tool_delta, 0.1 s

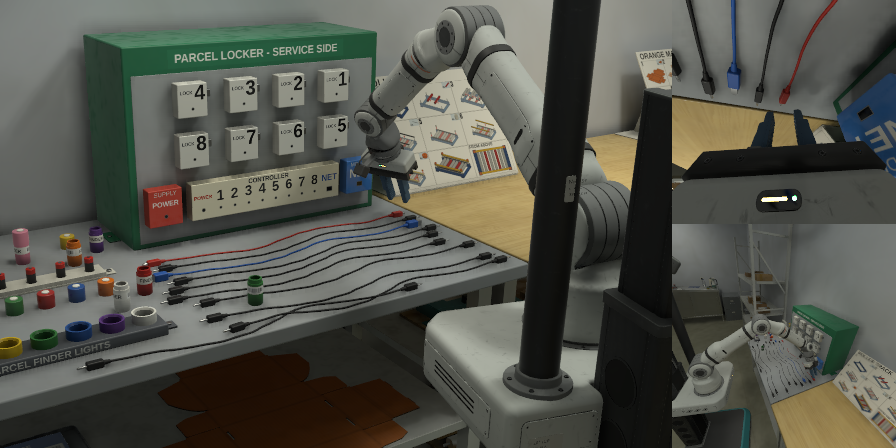R 148 565 1844, 27 88 39, -82 0 57, 27. Base. Camera 618, 1 33 95, 100 -2 0

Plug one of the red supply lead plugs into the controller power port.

R513502520503500509500 B500500500
